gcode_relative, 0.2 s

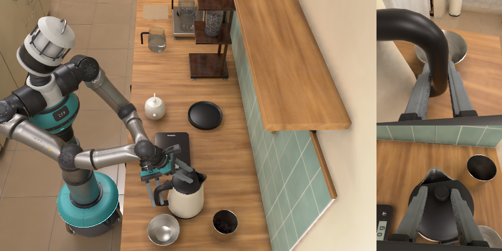R 614 181 227, 53 47 -71, 67 -74 1, 38. L 560 59 94, 76 -43 -49, -45 -89 8, 23. Camera 1018 -351 1386, -39 48 -79, 74 67 4

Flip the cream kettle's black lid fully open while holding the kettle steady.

T1 G91 G1 X1.7 Y2.2 Z-3.2 A0.0 B0.1 C-0.5 S35.1
T2 G91 G1 X0.0 Y0.0 Z0.0 A0.0 B0.0 C0.0 S0.1
